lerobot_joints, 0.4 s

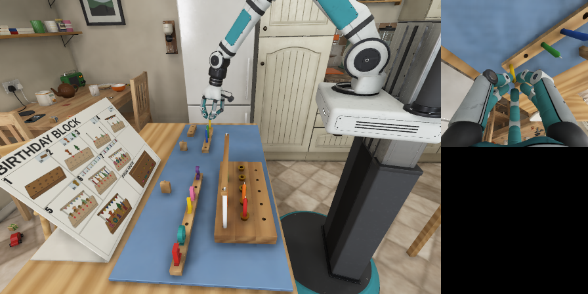R joints 8 35 107 11 27 -31, 625 -60 98, 21 6 -98, 95 22 22, 20, tips 0 -18 147, 17 -6 147, 11 15 146, -10 15 147, -17 -5 146. Torso joints 766. Base. Camera 311 825 473, 25 -83 -51, -96 -27 -2
{"j1.pos": 8.3, "j2.pos": 35.1, "j3.pos": 106.7, "j4.pos": 10.8, "j5.pos": 26.9, "j6.pos": -30.5, "grip.pos": 13, "thumb_x.pos": 0.0, "thumb_y.pos": -17.9, "thumb_z.pos": 146.6, "index_x.pos": 17.3, "index_y.pos": -5.6, "index_z.pos": 146.7, "middle_x.pos": 11.0, "middle_y.pos": 15.0, "middle_z.pos": 146.4, "ring_x.pos": -10.1, "ring_y.pos": 14.8, "ring_z.pos": 147.1, "little_x.pos": -17.4, "little_y.pos": -5.5, "little_z.pos": 146.3, "t1.pos": 765.5, "forward.pos": 0.0, "left.pos": 0.0, "turn_left.pos": 0.0}

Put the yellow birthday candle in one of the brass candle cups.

{"j1.pos": 8.2, "j2.pos": 37.9, "j3.pos": 106.5, "j4.pos": 11.5, "j5.pos": 24.1, "j6.pos": -31.2, "grip.pos": 13, "thumb_x.pos": 0.0, "thumb_y.pos": -17.7, "thumb_z.pos": 146.6, "index_x.pos": 17.4, "index_y.pos": -5.8, "index_z.pos": 147.0, "middle_x.pos": 11.1, "middle_y.pos": 15.1, "middle_z.pos": 146.4, "ring_x.pos": -10.2, "ring_y.pos": 14.9, "ring_z.pos": 147.1, "little_x.pos": -17.1, "little_y.pos": -5.7, "little_z.pos": 146.8, "t1.pos": 765.6, "forward.pos": 0.0, "left.pos": 0.0, "turn_left.pos": 0.0}
